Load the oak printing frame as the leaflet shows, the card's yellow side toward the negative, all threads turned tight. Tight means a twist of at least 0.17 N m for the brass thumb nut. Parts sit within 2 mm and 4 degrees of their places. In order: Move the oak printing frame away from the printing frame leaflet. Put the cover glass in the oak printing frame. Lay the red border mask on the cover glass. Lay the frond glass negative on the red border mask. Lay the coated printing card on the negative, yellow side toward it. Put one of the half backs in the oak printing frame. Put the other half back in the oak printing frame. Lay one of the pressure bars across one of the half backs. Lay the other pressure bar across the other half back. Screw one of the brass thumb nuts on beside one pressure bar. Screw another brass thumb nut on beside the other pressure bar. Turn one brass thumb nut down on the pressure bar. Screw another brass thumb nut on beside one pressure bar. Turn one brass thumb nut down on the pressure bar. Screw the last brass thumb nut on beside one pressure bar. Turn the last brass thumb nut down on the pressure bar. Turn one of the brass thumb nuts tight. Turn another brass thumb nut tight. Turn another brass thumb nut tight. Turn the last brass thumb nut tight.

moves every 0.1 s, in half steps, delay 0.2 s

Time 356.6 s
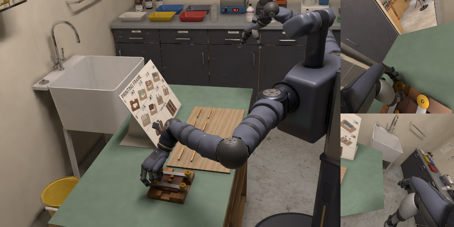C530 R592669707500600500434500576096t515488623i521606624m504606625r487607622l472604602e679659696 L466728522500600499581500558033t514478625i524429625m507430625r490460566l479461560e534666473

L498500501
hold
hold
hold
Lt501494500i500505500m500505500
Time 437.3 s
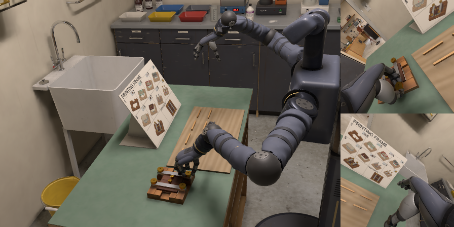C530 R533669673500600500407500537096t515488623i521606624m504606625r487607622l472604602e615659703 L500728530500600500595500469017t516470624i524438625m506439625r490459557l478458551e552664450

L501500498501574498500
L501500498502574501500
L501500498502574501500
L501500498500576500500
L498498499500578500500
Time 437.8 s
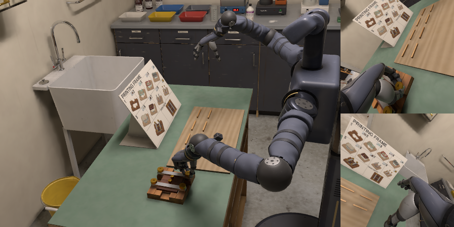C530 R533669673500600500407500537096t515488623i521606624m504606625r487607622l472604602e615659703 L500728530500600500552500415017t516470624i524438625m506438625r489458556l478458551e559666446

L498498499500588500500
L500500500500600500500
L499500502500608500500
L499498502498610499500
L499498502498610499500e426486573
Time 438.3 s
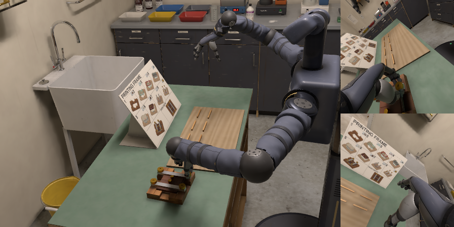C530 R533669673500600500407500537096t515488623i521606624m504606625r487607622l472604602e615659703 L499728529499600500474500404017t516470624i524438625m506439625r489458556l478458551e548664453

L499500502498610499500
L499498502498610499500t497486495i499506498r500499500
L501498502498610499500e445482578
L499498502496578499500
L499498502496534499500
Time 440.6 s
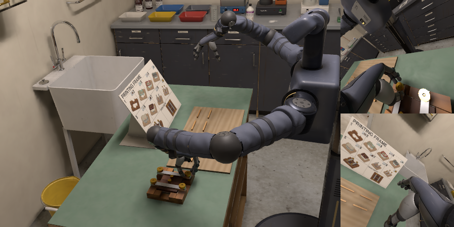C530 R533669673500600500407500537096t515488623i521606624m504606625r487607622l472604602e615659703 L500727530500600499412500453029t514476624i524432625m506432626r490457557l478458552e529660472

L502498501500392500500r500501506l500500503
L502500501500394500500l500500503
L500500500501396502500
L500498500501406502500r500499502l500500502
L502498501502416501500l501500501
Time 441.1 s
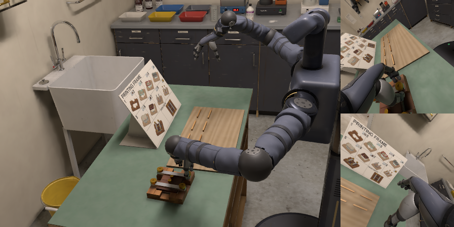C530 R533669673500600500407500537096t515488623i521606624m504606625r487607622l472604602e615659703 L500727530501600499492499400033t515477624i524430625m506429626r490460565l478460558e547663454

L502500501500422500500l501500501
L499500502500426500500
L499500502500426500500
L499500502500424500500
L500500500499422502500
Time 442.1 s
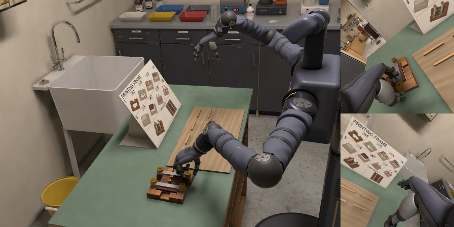C530 R533669673500600500407500537096t515488623i521606624m504606625r487607622l472604602e615659703 L500727530501600501599499487033t515477624i524430625m506429626r490459566l479460559e553665449

L500500500496392499500e408476592
L500500500496392499500e420478592
L500502500499392498500
L502504501499392498500e450490575
L502504501497412497500e464478563
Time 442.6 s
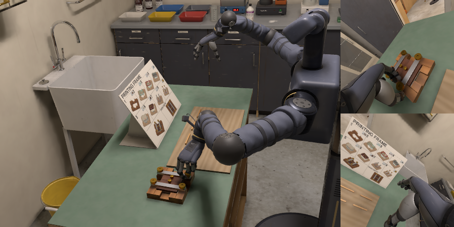C530 R533669673500600500407500537096t515488623i521606624m504606625r487607622l472604602e615659703 L499727530499600501566500575033t515477624i524430625m506429626r490459566l479460559e531660470

L500500500497454497500
L500500500499486498500
L502500499
L502500499500500500500
hold
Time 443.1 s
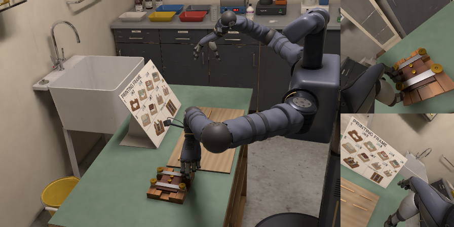C530 R533669673500600500407500537096t515488623i521606624m504606625r487607622l472604602e615658703 L499728530500600500520500598033t515477624i524430625m506429626r490459566l479460559e524657482

hold
hold
hold
Lt500497500i500504500m500504500
Lt500495500i500505500m500506500
Lt500495500i500505500m500506500
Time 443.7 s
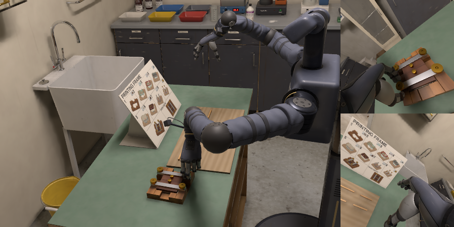C530 R533669673500600500407500537096t515488623i521606624m504606625r487607622l472604602e615658703 L500728530500600500520500598033t515477624i524430625m506430626r490459566l479460559e524657482

Lt500496500i500505500m500506500
Lt500496500i500505500m500506500
Lt500501500i500506500m500506500
Lt500497499i499502499m500502498
Lt501490497i499504498m500504497r500500498l500500499
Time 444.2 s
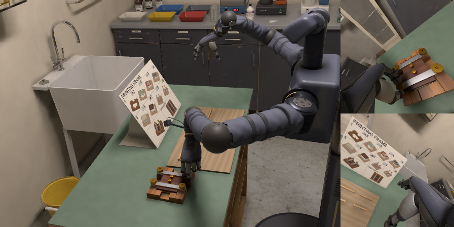C530 R533669673500600500407500537096t515488623i521606624m504606625r487607622l472604602e615658703 L500728530500600500520500598020t515472625i524437626m506438626r490459566l479460559e524657482

Lt502484496i498506498m499506497r500500497l500500497
Lt502483495i499507498m499507497r500500497
L500498500500504500500i499508498r500500497l501499498
L498500499500540500500t501485496m500508497r500500497l501499498e511490484
L498500499502582501500r500500497l501499498
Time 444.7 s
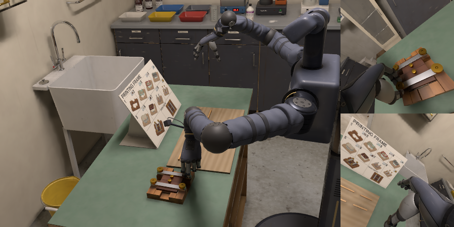C530 R533669673500600500407500537096t515488623i521606624m504606625r487607622l472604602e615658703 L500728530500600500521500598017t515470624i524437625m506439625r490460563l479460557e524657482

L498498499502604501500r500500497l500500498
L501500498500608500500e555502422
L500500500500608500500m500507497r500499497l500500498
L500500500500608500500
L502498501502606501500
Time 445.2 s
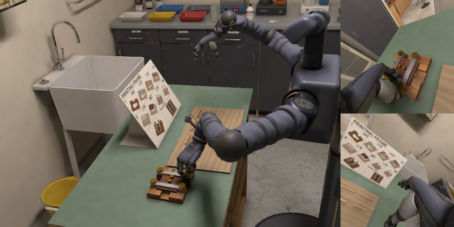C530 R533669673500600500407500537096t515488623i521606624m504606625r487607622l472604602e615659703 L499728530501600500585499553017t515470624i524438626m506440625r490460559l479459554e532656469

L502500501502602501500r500499499l500499499
L502500501501592502500
L502500499502584501500
L502500499501578498500i498509497r499499499l500500499
L501500498500574500500
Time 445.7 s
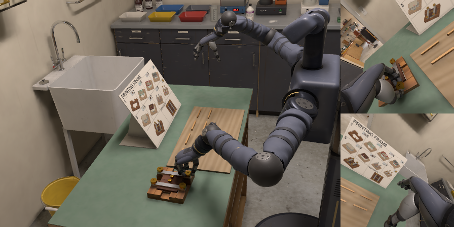C530 R533669673500600500407500537096t515488623i521606624m504606625r487607622l472604602e615659703 L499728530500600500593500463017t515470624i524437626m506440625r490458557l478458552e553664449

L500500500502574501500
L501500498502572499500
L501500498501574498500
L500500500501576498500
L500498500500580500500
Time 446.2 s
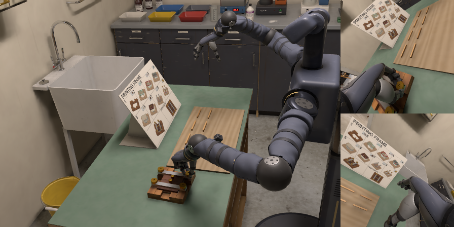C530 R533669673500600500407500537096t515488623i521606624m504606625r487607622l472604602e615659703 L499728530500600500548500412017t516470624i524437626m506440625r489457556l478458551e558666446

L500498500500590500500
L500500500500600500500
L499500502500606500500
L499498502500608500500t499485496i498510497m500506498
L500498500500610500500e427486575
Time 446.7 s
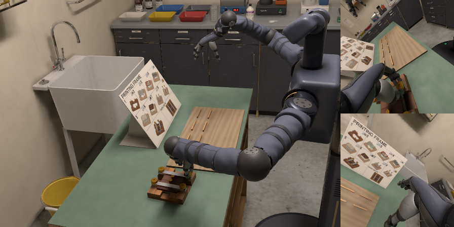C530 R533669673500600500407500537096t515488623i521606624m504606625r487607622l472604602e615659703 L499728530500600500467500406017t516470624i524437626m506440625r489457556l478458551e546663454

L498500499500610500500
L498498499498610501500
L500500500498602501500e454484568
L498500499498564499500
hold
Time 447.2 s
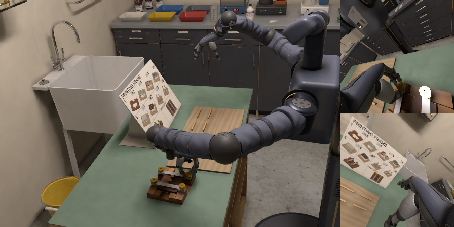C530 R533669673500600500407500537096t515488623i521606624m504606625r487607622l472604602e615659703 L500728530500600501402500478016t515469624i524436626m506440626r489457556l478458551e529661473

L499498498498504501500
hold
hold
hold
hold
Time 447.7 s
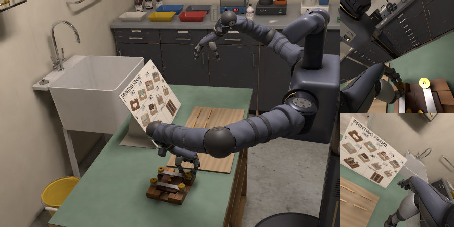C530 R533669673500600500407500537096t515488623i521606624m504606625r487607622l472604602e615659703 L499728530500600500400500496016t515469624i524436626m506440626r489457556l478458551e525659478

Rt515509502i501506498m500502500
Rt545536498i502518491m500514497r499507498l499501499
Rt558565481i504527484m500523494r498516493l497504498
Rt539584461i504529477m500534485r496530483l493511492
Rt500579454i503518484m501528484l490519483
Rt479551470i502508492m501520485r497519485l492515485
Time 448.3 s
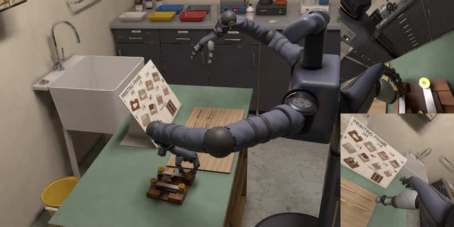C530 R533669673500600500407500537075t572537614i524628612m504626621r486619617l470605602e615659703 L499728530500600500400500496016t515469624i524436626m506440626r489457556l478458551e525659479

Rt481522488i501504495r499508492l495510488
Rt491504500i501499501m500497502
Rt494494509i501489510m500453523r501479515l498500500
Rt490487515i502481516m500404505r504425517l505460520
Rt482482515i502477516m501402457r507399480l514422504
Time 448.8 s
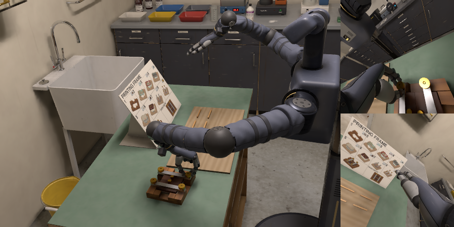C530 R533669673500600500407500537027t558601577i527640600m505646609r483642600l461623586e615659703 L499728530500600500400500496016t515469624i524436626m506440626r489457556l478458551e525659478

Rt478484510m501444439r506427443l516423466
Rt485490505i501491505r503472449l504459450
Rt493496500i500493504l505492470
Rt499497501m500500496r500500494l504501492 Lt499486496m500505498
Rt500498500r500501495l502502496 Lt499483494i499512496m499507497
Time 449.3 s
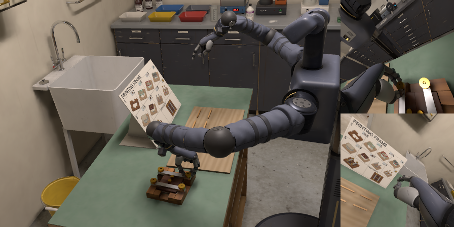C530 R533669673500600500407500537000t533580595i529614619m505540567r490537565l476536560e615659703 L499728530500600500400500496016t515469624i524436626m506440626r489457556l478458551e525659478

Re512480501 Lt501472488i498518493m499512494l501500501
Rt500500499e522464502 Lt503466484i497521491m499515492
Re527458501 Lm499515492
Re525456499 Lt505466484i495522491m499516492
Re524456496 Lm500516493l500500499
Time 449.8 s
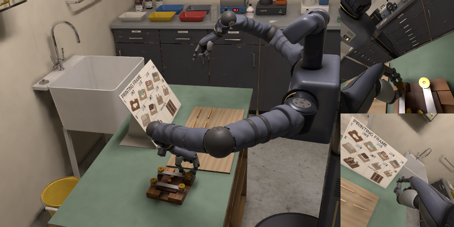C530 R533669673501600500407500537000t533578595i529610622m505540564r490537559l478538554e617655703 L499728530500600500400500496014t513467624i526437625m506441625r489457556l478458551e525659479

Re522456494 Li494523491m501512495
Re521458493
Re521458491 L500498500t506473489i494521492m500508496r500499499
Re520456489 Lt506478492i495520493m501506497
Re518458488
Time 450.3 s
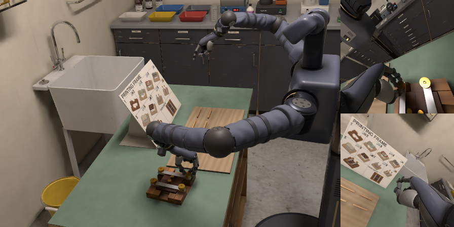C530 R533669673501600500407500537000t533578594i529610622m505540564r490537559l478538554e623643702 L499728530500600500400500496011t512466623i526436626m505444625r489457556l478458551e525659479

Re516456486 Lt506477491
Re517454482
Re516454480
Re515454477
Re513452475 Lt505478491m499506497
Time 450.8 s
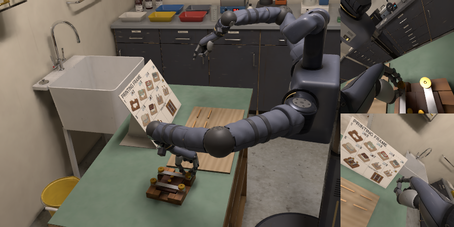C530 R533669673500600500407500537000t533578594i529610622m505540564r490537559l478538554e628631698 L499728530500600500400500497012t513467623i526436626m506444625r490457555l478458550e525659479

R497504489e504462478 L500498500500492500500t503489497i497510497m500503499
R492512471501498502500e490478485 L500500500500482500500t500501500i500499500m501500500
R482526445501496504500e471482484 L500498500500474500500t500501500i500498500m501498500
R473538420502496507500 L500496500500472500500t500502500i500497500m500497500
R467548397502492507500 L501486498502476501500t500503500i500497500m500496500
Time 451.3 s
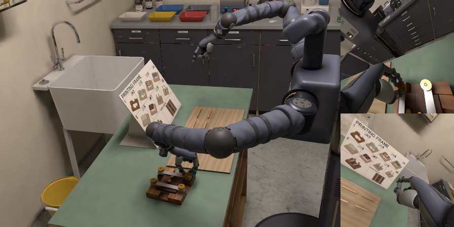C530 R531671669499600501407499537000t533578594i529610622m505540564r490537559l478538554e630621692 L499728530500600500401500488015t513469624i526435626m507443625r490457555l478458550e526659478

R462552383502490509500 L501472498502482501500t501508500i500493500m500489500r500502502l500501502
R461554379502486509500e413480448 L501466498500476500500t502508500i499495499m500489500r500501504l500501503
R461554381502482509500e410486442 L500476500500458500500t502505500r500502507l501502506
R461556381502478509500e410500444 L500488500500436500500i499500499l501501504e533496457
R459556378501472511500e409514445 L501494498500422500500r500500504e544502446
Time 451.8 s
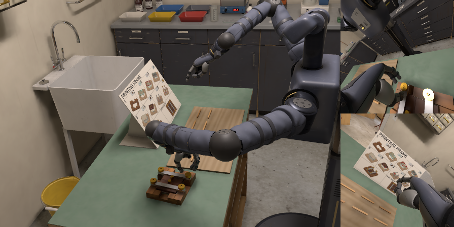C530 R521684640492600503404492527000t533578594i529610622m505540564r490537559l478538554e611615683 L499722530500600500407500464033t514477624i525428626m507431625r490458559l478459553e529658473

R459554378499466510500e414524451 L501498496500414500500m500499500r500500502l500500502
R461554381499458510500e419536455 L502500499500412500500r500500502
R460554383499450510500e426548461 L502500501502412501500r500500502
R460554385497444510500e431556464 L502500501502414501500r500500502l501500502
R459552389495438511500e437558466 L501498498500414500500r500501501
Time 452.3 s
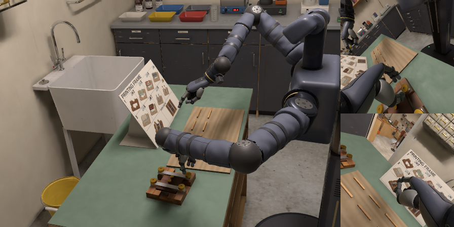C530 R510700607484599500401484496000t533578594i529610622m505540564r490537559l478538554e587619668 L499721530500600499457499410035t515478624i524428625m507429625r490459564l478460558e541660459

R459550393495432511500 L501498498500412500500
R462548404495432509500 L502500499502414501500
R466542414494434507500 L502500501502418501500
R466534422494436507500e465490380 L500500500500420500500
R465530426493438509500e466514383 L501500498500420500500
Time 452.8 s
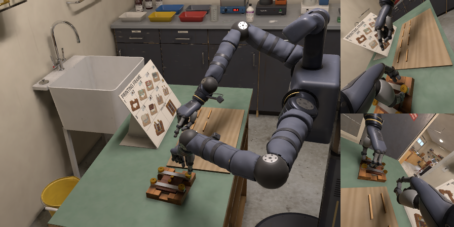C530 R499714577482597485422477442000t533578594i529610622m505540564r490537559l478538554e570632655 L499721529500600500536500407035t515478624i524428625m507429625r490460566l479461559e557665447

R471536432496442507500e463554417 L501498498500418500500
R479546450496454505500e466578459 L499498502500416500500
R485552471497470503500e471580484 L499498504500416500500
R491548489498486501500e481566501 L499500502498414499500
R497538497e490546512 L500500500498412499500
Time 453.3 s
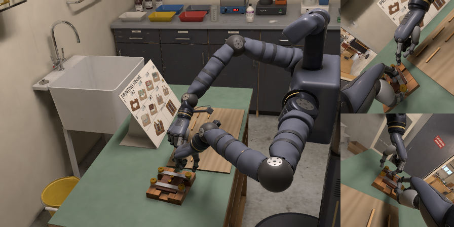C530 R493725559488596474461472412000t533578594i529610622m505540564r490537559l478538554e561640630 L500721529500600501590500457035t515478624i524428625m507429625r490460566l479461559e559666446

R499524502e496526513 L501502498498410499500
R499512502e497514510 L501502498498410499500e421464567
Re498508506 L500500500498412499500
L500500500498412499500
L501500498499416498500
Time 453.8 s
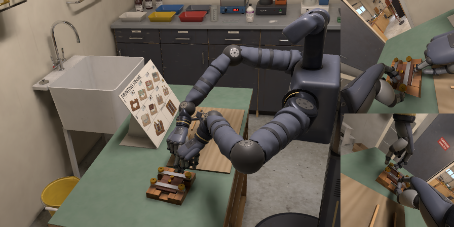C530 R492733558489596473464471411000t533578594i529610622m505540564r490537559l478538554e558651631 L500721529500600501593500537035t515478624i524428625m507429625r490460566l479461559e542659458

L501500498497424497500
L500500500497442497500e466492547
L502500501499462498500
L500500500500478500500
L501500498500490500500
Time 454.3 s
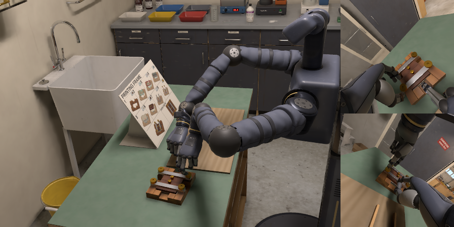C530 R492733558489596473464471411000t533578594i529610622m505540564r490537559l478538554e558651631 L500721529500600500551500586035t515478624i524428625m507429625r490460566l479461559e529655474

L500500500500496500500
hold
hold
hold
hold
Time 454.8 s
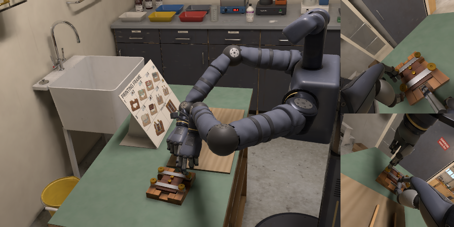C530 R492733558489596473464471411000t533578594i529610622m505540564r490537559l478538554e558651631 L499721529500600500544500590035t515478624i524428625m507429625r490460566l479461559e527655476

R502516499500502500500e500518506 L502510499e500514500
R502530499e497534510 L502522499
R502532501e499530510 L500526500
R499524502e498524508 L500524500
R502522501e498522506 L500520500
R502518499e499518504 L500514500
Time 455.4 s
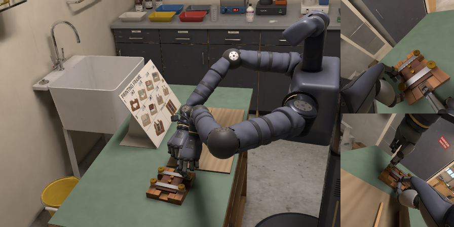C530 R492737558489596473463471412000t533578594i529610622m505540564r490537559l478538554e558656633 L500725529500600500544500590035t515478624i524428625m507429625r490460566l479461559e527658476

Re499512504
R500502500
L502500501
hold
hold
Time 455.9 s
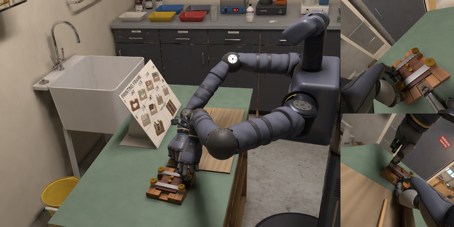C530 R492741558489596473463471412000t533578594i529610622m505540564r490537559l478538554e557661634 L500728529500600500544500590035t515478624i524428625m507429625r490460566l479461559e527659476

hold
R500504500
R500508500
R500512500
R500516500i500499500
R500518500
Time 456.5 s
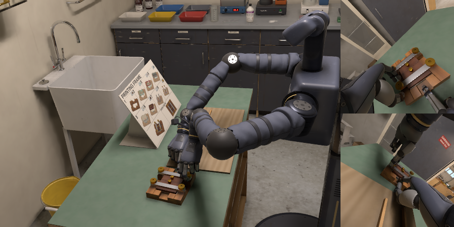C530 R492742558489596473463471412000t533578594i529611621m505540564r490537559l478538554e557661634 L500728529500600500544500590035t515478624i524428625m507429625r490460566l479461559e527659476

R501518498i499497501
R501516498
Ri498494502
R501514496
hold
